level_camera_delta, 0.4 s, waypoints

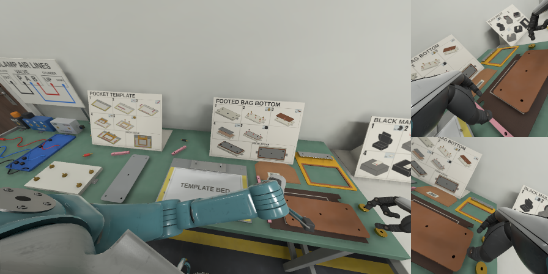R 553 485 172, -29 94 16, 22 -10 97, 24, tips 15 19 124, 15 74 125, 6 43 75. L 245 475 230, 23 97 2, -47 13 -87, 25, tips 15 -19 125, 15 -74 125, 6 -44 74. Base. Head 28 41. Camera 554, 0 65 76, 100 0 0

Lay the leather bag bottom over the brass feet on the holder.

R512521504491493500501t500499500i500499500m500500500 L532533490484461491499t500500500i500500500m500500499 B500500500
